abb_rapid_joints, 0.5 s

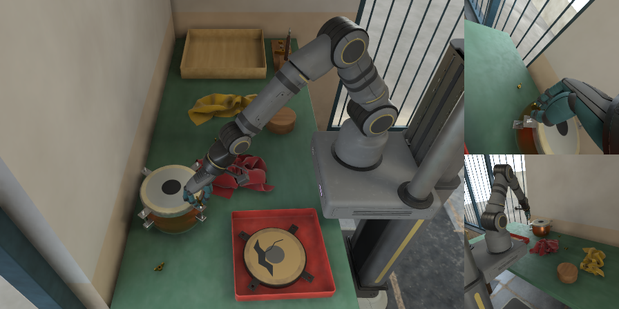R joints -14 25 7 109 -9 9 5, 517 187 190, 0 0 -100, 92 39 0, 6, tips 13 28 104, 18 46 106, 3 47 105. Torso joints 587. Base. Camera 420 726 945, 1 -69 -73, -100 -1 0
MoveAbsJ [-13.9,25.4,7.4,109.2,-8.7,8.6,4.7], vmax, fine, tool0;
g_MoveTo 5.8;
Set_thumb [12.9,28.0,104.0];
Set_index [17.7,45.7,105.7];
Set_middle [3.2,47.2,104.6];
Set_torso [587.5];
Set_base [0.0,0.0,0.0];

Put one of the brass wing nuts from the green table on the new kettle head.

MoveAbsJ [-4.1,27.8,15.1,110.1,-6.9,6.1,-3.4], vmax, fine, tool0;
g_MoveTo 0.0;
Set_thumb [14.6,37.4,101.1];
Set_index [17.0,38.6,102.9];
Set_middle [3.4,44.6,103.3];
Set_base [0.1,0.1,0.0];
